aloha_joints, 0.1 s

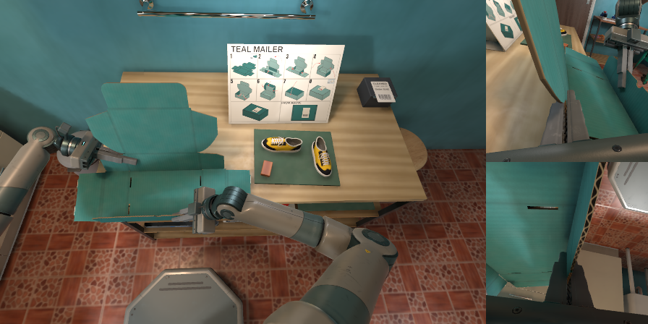R joints 30 47 -70 123 60 -46 149, 395 -46 33, 5 70 -71, -100 -1 -8, 2. L joints 28 27 -27 76 105 -82 114, 582 105 85, -10 -94 -33, -95 -1 31, 2. Torso joints 764. Base. Camera 190 -222 830, 45 -5 -89, -3 -100 4
[0.483, 0.472, -0.464, 1.318, 1.830, -1.423, 1.990, 0.02, 0.526, 0.822, -1.216, 2.139, 1.055, -0.796, 2.608, 0.02, 0.764, 0.000, 0.000, 0.000]

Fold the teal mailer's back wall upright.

[0.408, 0.476, -0.430, 1.383, 1.785, -1.348, 1.798, 0.01, 0.523, 0.830, -1.207, 2.166, 1.038, -0.798, 2.623, 0.00, 0.764, 0.000, 0.000, 0.000]
